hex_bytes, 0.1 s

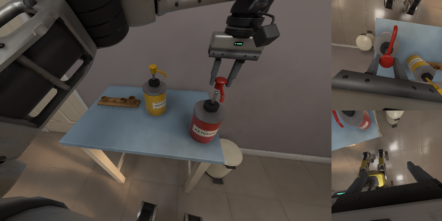R 254 68 59, 0 100 0, 99 0 -14, 110. L 167 171 304, 0 100 1, -97 0 22, 37. Base. Camera 443, 0 70 72, 100 0 0

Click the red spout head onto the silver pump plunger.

8008008008008008000007F9808846800800800CA9800800800
